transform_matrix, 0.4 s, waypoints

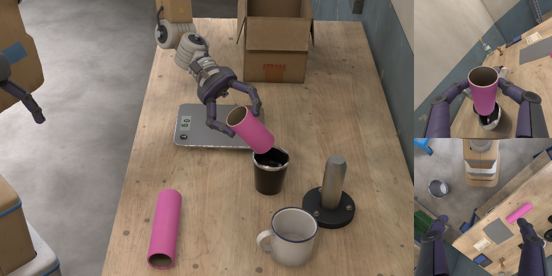R 283 27 330, 0 0 -100, 0 100 0, 126, tips 0 -74 146, 0 74 147. L 389 470 189, 96 -25 -15, -29 -75 -59, 46, tips 0 33 146, 0 -30 146. Camera 1021 -185 894, -58 51 -64, 67 75 0
right matrix: -1.000 0.000 -0.002 0.283 0.000 1.000 -0.003 0.027 0.002 -0.003 -1.000 0.330; gripper: 0.126; thumb: 0.000 -0.074 0.146; index: 0.000 0.074 0.147
left matrix: -0.033 -0.290 0.957 0.389 -0.611 -0.751 -0.249 0.470 0.791 -0.593 -0.152 0.189; gripper: 0.046; thumb: 0.000 0.033 0.146; index: 0.000 -0.030 0.146

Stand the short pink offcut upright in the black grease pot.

right matrix: -1.000 0.000 -0.001 0.283 0.000 1.000 -0.001 0.027 0.001 -0.001 -1.000 0.330
left matrix: 0.211 -0.049 0.976 0.411 -0.272 -0.962 0.010 0.500 0.939 -0.267 -0.216 0.194; gripper: 0.031; thumb: 0.000 0.023 0.144; index: 0.000 -0.014 0.142
